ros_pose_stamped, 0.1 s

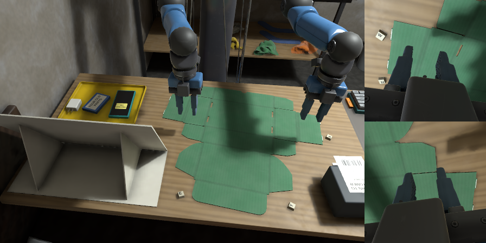R 559 -119 91, 11 7 -99, -14 -99 -8, 34. L 578 257 100, 6 -7 -100, -10 -99 6, 37. Base. Camera 1215 -101 683, -71 -4 -70, -5 100 0
right_pose: {position: {x: 0.5590, y: -0.1194, z: 0.0914}, orientation: {x: -0.996, y: 0.071, z: -0.050, w: 0.037}}
right_gripper: {position: 0.0340}
left_pose: {position: {x: 0.5780, y: 0.2570, z: 0.1002}, orientation: {x: 0.998, y: -0.050, z: 0.031, w: 0.034}}
left_gripper: {position: 0.0370}
base: {forward: 0.0000, left: 0.0000, turn_left: 0.000}

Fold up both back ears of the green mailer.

right_pose: {position: {x: 0.5600, y: -0.1245, z: 0.0629}, orientation: {x: -0.991, y: 0.097, z: -0.071, w: 0.052}}
left_pose: {position: {x: 0.6072, y: 0.2309, z: 0.0748}, orientation: {x: 0.994, y: -0.076, z: 0.050, w: 0.055}}
left_gripper: {position: 0.0338}
